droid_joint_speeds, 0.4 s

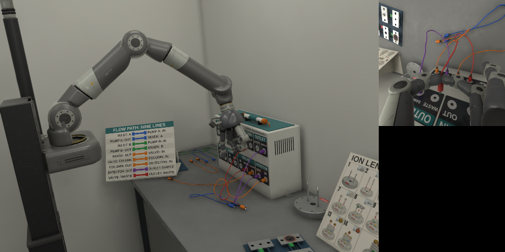R joints 4 47 -10 83 -30 54 -105, 701 -206 208, 5 -33 -94, -2 94 -33, 0, tips 0 -12 158, 30 99 174, 0 8 160, -30 98 174. Torso joints 960. Base. Camera 2 -1414 689, 36 90 -25, 91 -40 -11

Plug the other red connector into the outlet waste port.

[0.08, 0.13, 0.03, -0.20, -0.01, 0.02, -0.13, 1.00, 0.000, -0.004, 0.003, 0.000, -0.007, 0.002, 0.000, 0.008, 0.005, 0.000, -0.003, 0.002, 0.000, 0.000, 0.000, 0.000]
